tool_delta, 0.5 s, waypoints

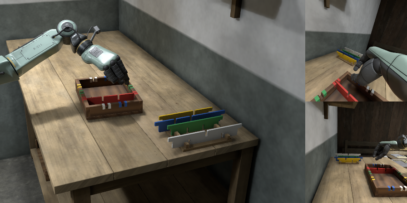R -94 538 1278, 50 86 9, 58 -26 -77, 3, tips 19 40 148, 21 73 150, 8 52 89, -14 48 80. Base. Camera 662, 1 44 90, 100 -3 0

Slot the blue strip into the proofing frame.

R508542515492512437500t500500500i500500500m500500499r500501500 B500500500
